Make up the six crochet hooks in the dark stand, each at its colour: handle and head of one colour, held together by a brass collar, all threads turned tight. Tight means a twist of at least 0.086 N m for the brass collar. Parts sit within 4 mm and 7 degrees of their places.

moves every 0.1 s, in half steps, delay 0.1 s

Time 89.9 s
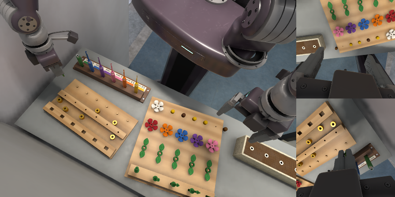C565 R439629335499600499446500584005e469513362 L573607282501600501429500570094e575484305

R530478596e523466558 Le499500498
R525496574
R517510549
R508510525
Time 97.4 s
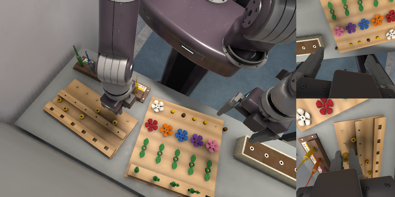C565 R494628302500600499468499405017e501514342 L573607282501600501429500570094e575484305

R533466577502384499500
R531464578501382497500e521456559
R531466578501382497500e518458562
R530470576502382499500e518462558
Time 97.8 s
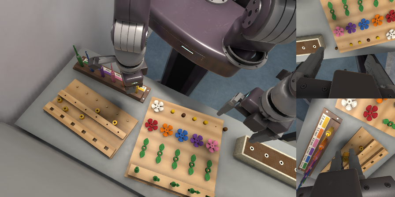C565 R501622318500600499548499412017e505505354 L573607282501600501429500570094e575484305

R526484567502382499500e515474541
R521500554502390499500e511488526
R513506531502430499500e505496511
R505502511502472499500e502498504
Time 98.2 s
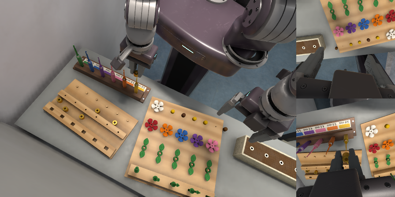C565 R505620328500600500594500466017e507501360 L573607282501600501429500570094e575484305

Re498500501
hold
hold
hold
R499506503
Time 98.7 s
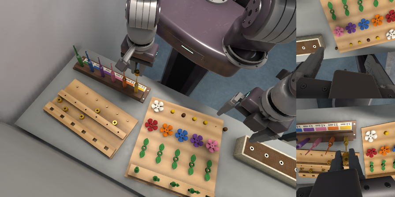C565 R505620328500600500595500468017e507501360 L573607282501600501429500570094e575484305

R498514501
R498520501
R499524503497500499500
R501536502
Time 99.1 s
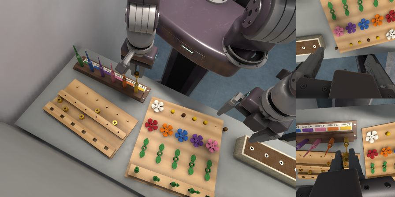C565 R505624328500600500595500468017e507504357 L573607282501600501429500570094e575484305

R501546502
R501548502
R499544503
R499532503
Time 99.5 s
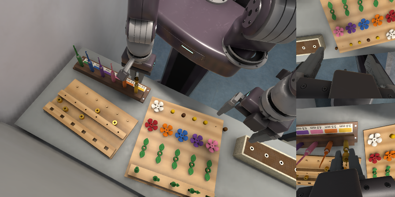C565 R505634328500600500595500468017e507511351 L573607282501600501429500570094e575484305

R498522501
R501514502
R501510502
R501506502
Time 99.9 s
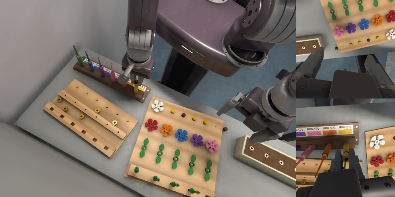C565 R505638328500600499595500468017e506514348 L573607282501600501429500570094e575484305

R499502503
hold
hold
R501502502502548499500
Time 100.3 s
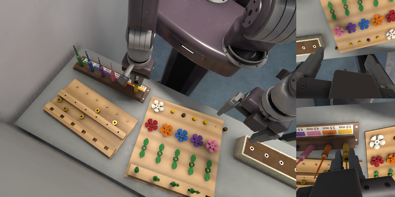C565 R505638328500600499595500468017e506514348 L573607282501600501429500570094e575484305

R503502501501596502500
R504502498501618502500
R504502498501620502500
R503502497500622500500
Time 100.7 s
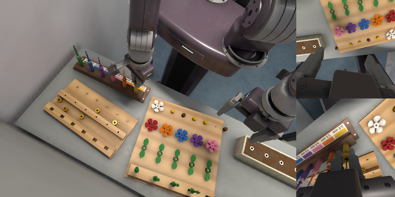C565 R506638327500600500547500412017e507514348 L573607282501600501429500570094e575484305

R501502497500622500500
R499502498500620500500
R498502496500620500500
R498502496500622500500
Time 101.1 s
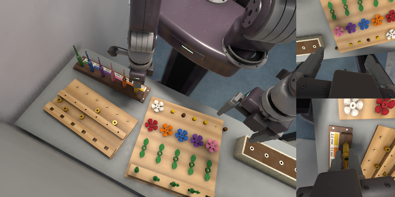C565 R506638326500600499464499407017e507515347 L573607282501600501429500570094e575484305

R497502497500622500500
R496502500500622500500e497506503 Le499500498
R496502500500620500500
R494502501500620500500
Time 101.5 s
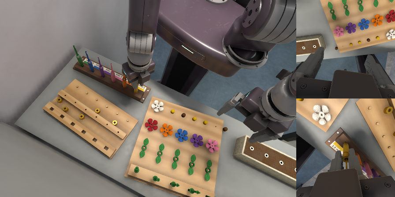C565 R505638325500600500406500467017e507515347 L573607282501600501429500570094e575484305

R494502502500622500500
R495502504500622500500
R495502504500622500500
R496502506500622500500
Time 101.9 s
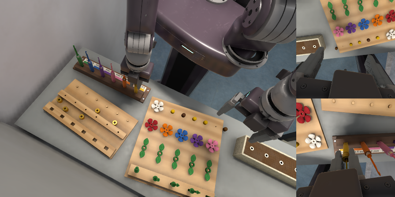C565 R504638326500600500414500551017e506515347 L573607282501600501429500570094e575484305

R496502506500622500500
R497502508500620500500
R497502508500620500500
R499502509500622500500e501504506 Le499500498
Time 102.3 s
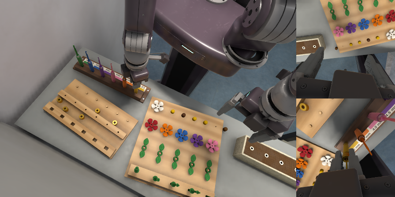C565 R503638327500600500483500598017e505515347 L573607282501600501429500570094e575484305

R501502508501622502500e501504506
R501502508501622502500
R501502508500622500500
R503502507500622500500
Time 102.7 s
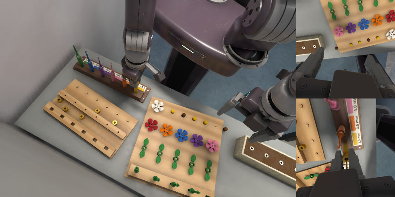C565 R504638328501600500572500569017e505515348 L573607282501600501429500570094e575484304

R505502507501616502500
R504502505501592502500
R502502504500564500510
R500502504500534500507
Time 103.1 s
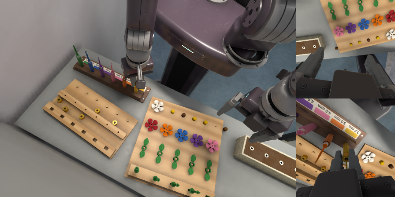C565 R505639328500600500598500521027e506514347 L573607282501600501429500570094e575484304

hold
hold
R500498500500492500500
R502498495500450500500
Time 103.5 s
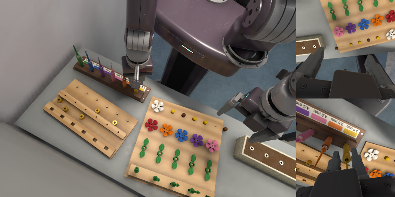C565 R504639328500600500598500518024e506515347 L573607282501600501429500570094e575484304

R503498492500406500500e503500503
R502498495500382500500
R500498500499378498500
R498498501499378498500
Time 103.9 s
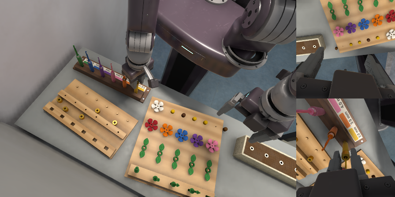C565 R505639327500600500559500581024e506515347 L573607282501600501429500570094e575484305

R499500503499378498500
R501498502500376500500
R499498503500376500500
R499498503502378499500e500502504 Le499500498
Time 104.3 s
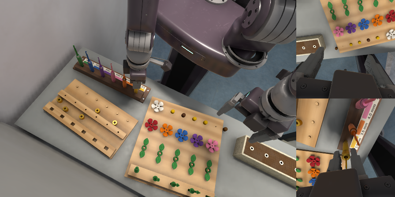C565 R505638327500600499474501597024e506515347 L573607282501600501429500570094e575484305

R499500503502378499500
R501500502499376498500
R501500502499376498500
R498498501499378498500
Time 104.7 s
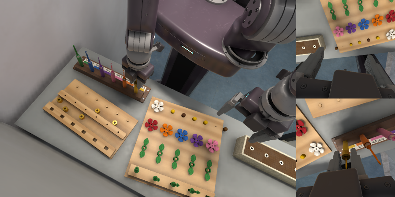C565 R505639327500600500409500541024e506515347 L573607282501600501429500570094e575484305

R498498501500378500500
R499500503500378500500
R501500502500376500500
R501498502499376498500e501502506 Le499500498
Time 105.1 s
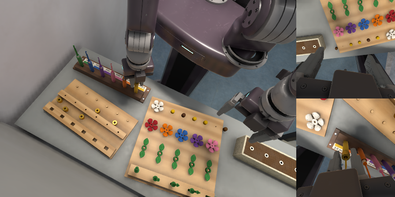C565 R505639327500600500410500456024e506515347 L573607282501600501429500570094e575484305

R501498502499378498500
R499500503499378498500
R499500503500376500500
R498498501500376500500
